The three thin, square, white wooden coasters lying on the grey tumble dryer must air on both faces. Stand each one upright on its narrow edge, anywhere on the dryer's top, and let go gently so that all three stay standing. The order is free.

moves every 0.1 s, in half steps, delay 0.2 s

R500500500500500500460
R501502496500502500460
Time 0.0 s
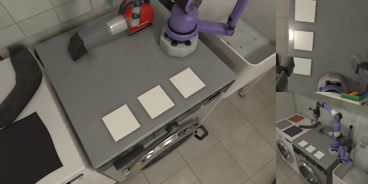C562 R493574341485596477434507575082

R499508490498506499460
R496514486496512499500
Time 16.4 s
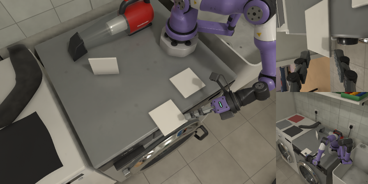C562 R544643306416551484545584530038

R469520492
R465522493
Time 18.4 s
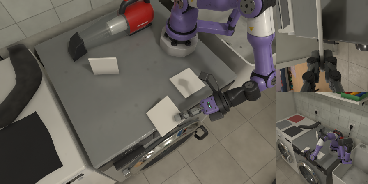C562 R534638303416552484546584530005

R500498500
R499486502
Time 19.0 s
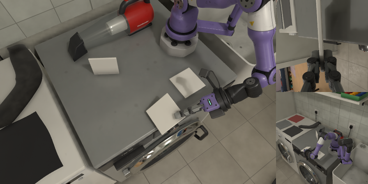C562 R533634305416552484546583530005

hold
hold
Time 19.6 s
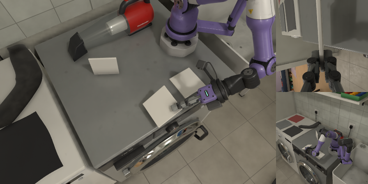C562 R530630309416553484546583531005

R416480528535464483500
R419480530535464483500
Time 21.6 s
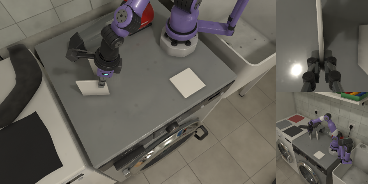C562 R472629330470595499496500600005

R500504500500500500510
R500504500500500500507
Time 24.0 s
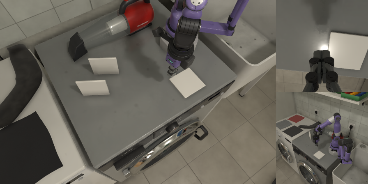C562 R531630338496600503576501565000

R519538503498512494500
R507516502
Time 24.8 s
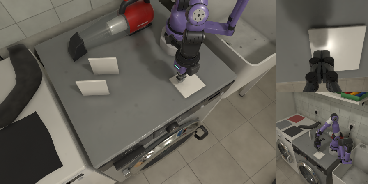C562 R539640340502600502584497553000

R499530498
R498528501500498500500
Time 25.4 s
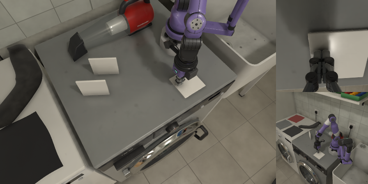C562 R539645340502600502584497554000

hold
R495506489
R489506476
R481506459
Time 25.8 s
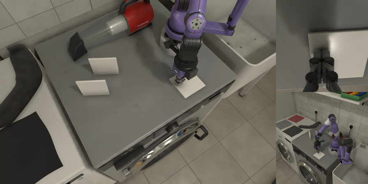C562 R539645340502600502584497554000

R474506447
R470506442
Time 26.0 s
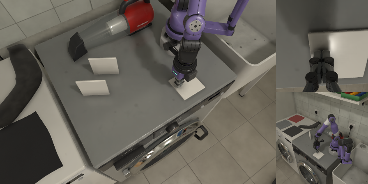C562 R537645337502600502584497554000

R470506440
R469506438
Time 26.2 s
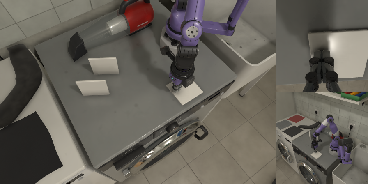C562 R535645331503600502584497554000

R469506438
R499500498500500500510
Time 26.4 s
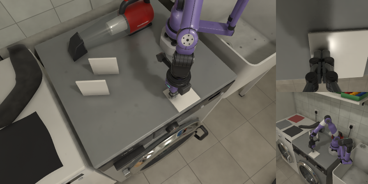C562 R532645327503600502584496554000

R499500498500500500505
hold
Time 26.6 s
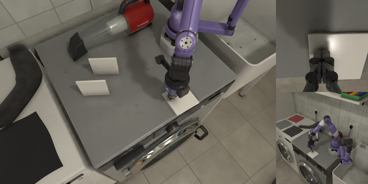C562 R531645324503600502584497554000

hold
hold
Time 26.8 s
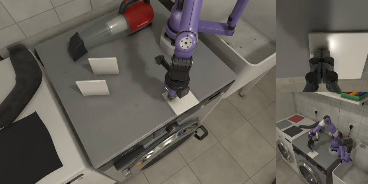C562 R531645324503600502584496554000

R500504500
R499504498
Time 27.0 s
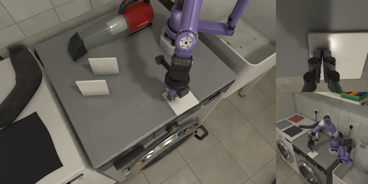C562 R531645324503600502584497554005

R496504491
R489504480
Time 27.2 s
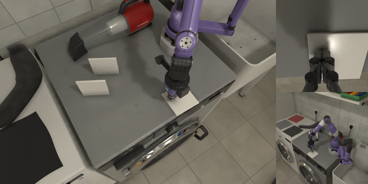C562 R531645324503600502584497554000

R481504468
R476504455
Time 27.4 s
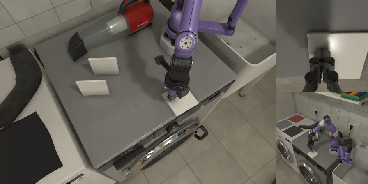C562 R531645324503600502584497554000

R473504451
R473504451
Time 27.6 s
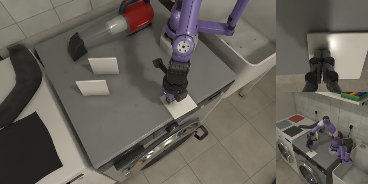C562 R528645320503600502584497554000

R480504464
R490502478
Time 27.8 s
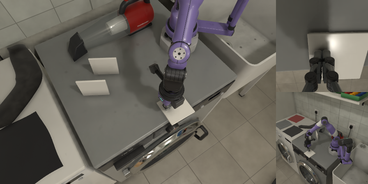C562 R525645315503600502584496554000

R499490488497500505500
R507478494495502512538
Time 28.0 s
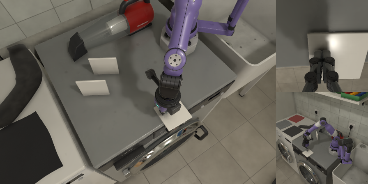C562 R523645311503600503584496554000

R518478499493504520500
R527484501489504528500
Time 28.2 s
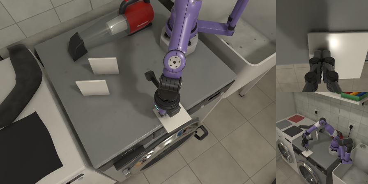C562 R523644309501600502584498554000

R531488500488504532500
R533490500488506532500
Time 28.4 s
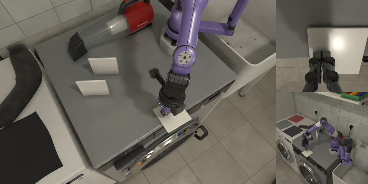C562 R525642309494600500585505553002

R533494502488506532500
R533496502488504532500
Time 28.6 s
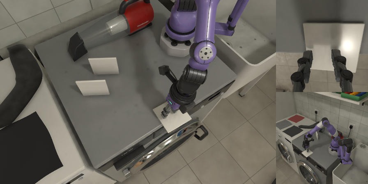C562 R527641309485599496584515552030

R533496502488504532500
R533498502488506532500
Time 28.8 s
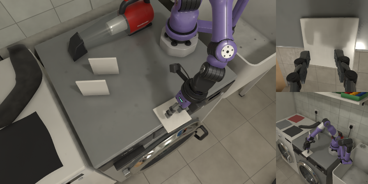C562 R532640309469595491582531548038

R533498500488506532500
R533500500488506532500
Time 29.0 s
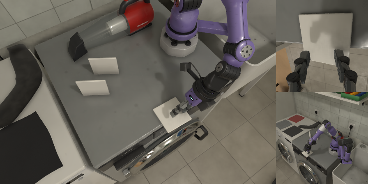C562 R536639309457590487578544545038

R531502500488504532500
R529504501488504532500
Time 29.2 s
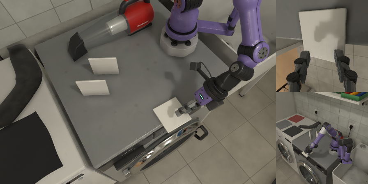C562 R539639309446583485573555541038

R527506499488506532500
R522510498489506530500
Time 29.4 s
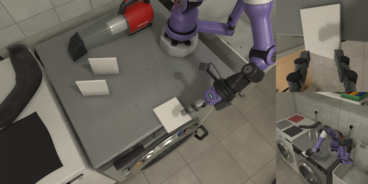C562 R543639309436574482566566537038

R514520498492504523500
R506524498494502516500
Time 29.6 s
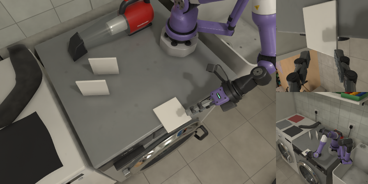C562 R546639309426565480557575532038

R499516498496500509500
hold
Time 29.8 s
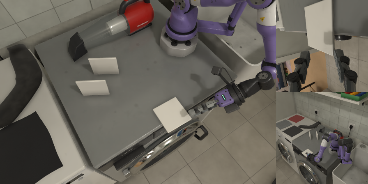C562 R548641309420557480551581529038

hold
hold
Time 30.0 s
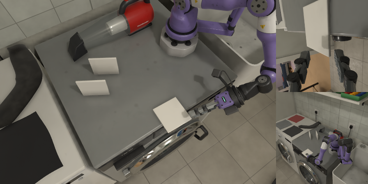C562 R548643309418553479547584527038

R484510496
R469520492
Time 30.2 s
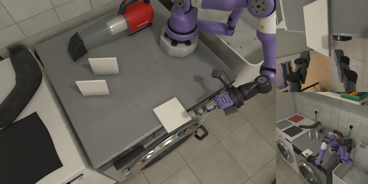C562 R548643308418553479547584527038

R464522491
R469518492499498498500
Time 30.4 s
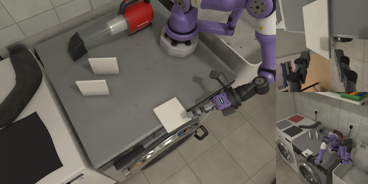C562 R545645308418553479547584528038

R480500493
R491478496500500500500
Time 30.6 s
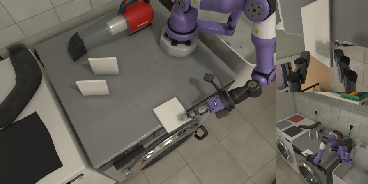C562 R541647307418553479547584528038

R495468497
R493466498
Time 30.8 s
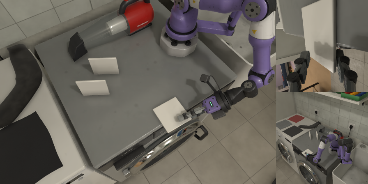C562 R540647306419554478548583528038

R493468496
R495474495
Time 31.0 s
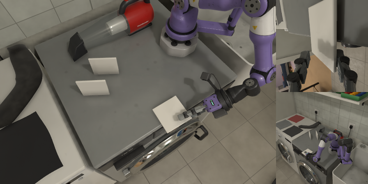C562 R539643306418554478548583528038

R495486497
hold
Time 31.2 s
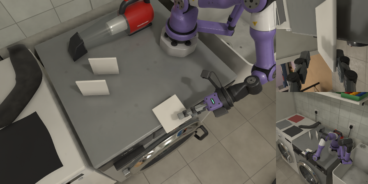C562 R538639305418554478548583528038

R500500500
R501500502500500500462
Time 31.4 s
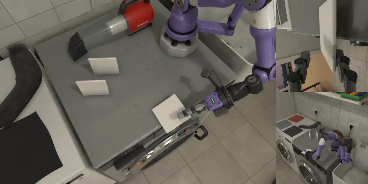C562 R538638305418554478548583528038

hold
R500500500
hold
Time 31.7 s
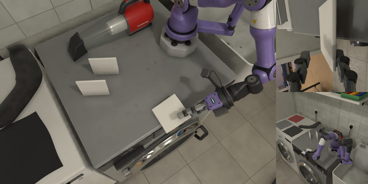C562 R538638305418554478548583528038

hold
hold
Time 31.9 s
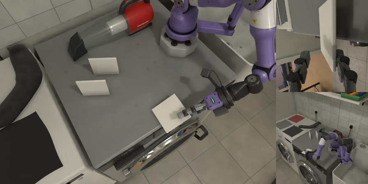C562 R538638305418554478548583528038

hold
R502502499500500500500
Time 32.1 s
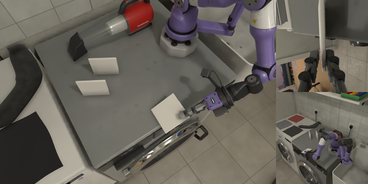C562 R538638305418554478548583528013

R500498500
R499486502
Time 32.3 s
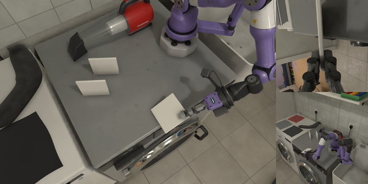C562 R538638305418553478547584528005

R494472508
R487464520
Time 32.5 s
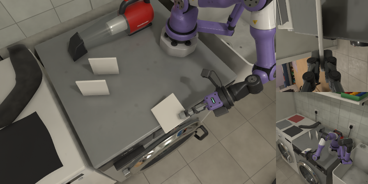C562 R538638305418553478547584528005

R481466530
R487478520
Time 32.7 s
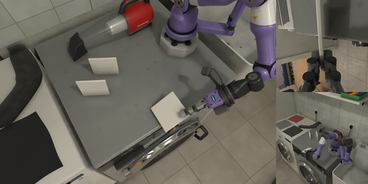C562 R537635306418554478548584528005

R494492508
hold
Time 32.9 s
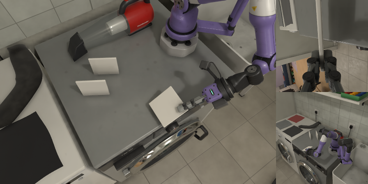C562 R535631309419554478548583528005

hold
R476490496511486495500
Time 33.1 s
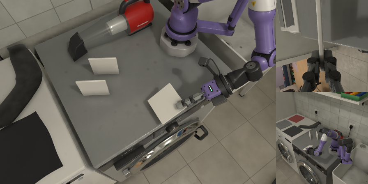C562 R535630310419554478547584528005

R451482494524472489500
R439480495531464486500
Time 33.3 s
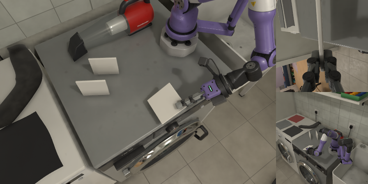C562 R535630310418553478547584528005

R437480496533458485500
R439482495533458485500
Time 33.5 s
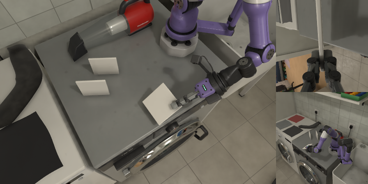C562 R531629310422557476547580536005

R443486496534460487500
R445488496532462487500
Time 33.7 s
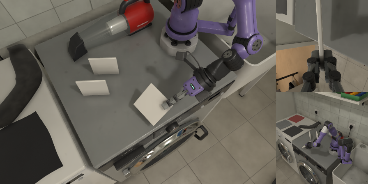C562 R522626309432567471545569556005

R448488497530462488500
R448490497532462487500
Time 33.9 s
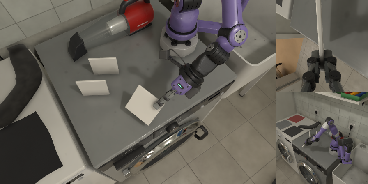C562 R517625309438573471540562568005

R448492497534462487500
R446494498533460485500
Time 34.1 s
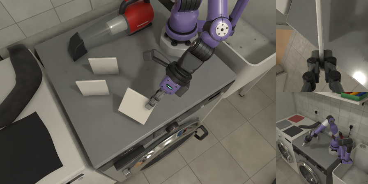C562 R511624309446579471533551580005

R444496498535456485500
R442500499535456485500
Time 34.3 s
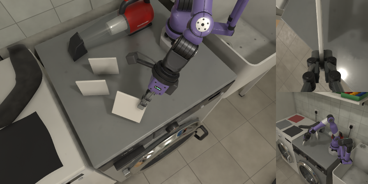C562 R504623309457587476520535591005

R444504498534458487500
R454516500528466488500
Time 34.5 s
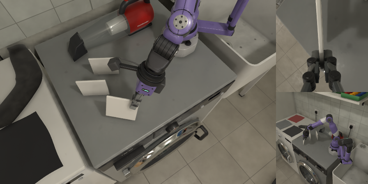C562 R498623309467593482506522597005

R465526499519474493500
R479524499510486497500
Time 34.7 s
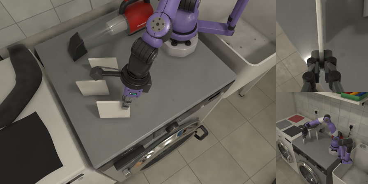C562 R491623309475596489491509599005

R494518500
R500514500
